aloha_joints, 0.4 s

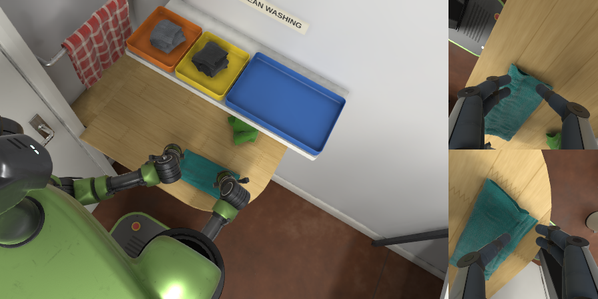R joints 4 -15 115 30 -73 129, 411 -193 77, 1 0 -100, -71 -70 0, 40, tips 0 -29 146, 12 28 147, -12 28 146. L joints -44 -7 106 -42 -83 -107, 407 22 78, 10 0 -99, 87 49 9, 40, tips 0 29 146, 12 -28 146, -12 -28 147. Torso joints 708. Base. Camera 89 -228 1284, 37 9 -93, 50 -86 11
[-0.767, -0.119, 1.858, -0.739, -1.456, -1.862, 0.32, 0.000, 0.029, 0.146, 0.012, -0.028, 0.146, -0.012, -0.028, 0.147, 0.073, -0.269, 2.012, 0.525, -1.276, 2.253, 0.32, 0.000, -0.029, 0.146, 0.012, 0.028, 0.147, -0.012, 0.028, 0.146, 0.708, 0.000, 0.000, 0.000]

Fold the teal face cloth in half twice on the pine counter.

[-0.748, -0.110, 1.843, -0.730, -1.442, -1.873, 0.32, 0.000, 0.029, 0.146, 0.012, -0.028, 0.146, -0.012, -0.028, 0.147, 0.065, -0.251, 1.993, 0.520, -1.274, 2.262, 0.32, 0.000, -0.029, 0.146, 0.012, 0.028, 0.146, -0.012, 0.028, 0.146, 0.708, -0.031, -0.014, -0.001]
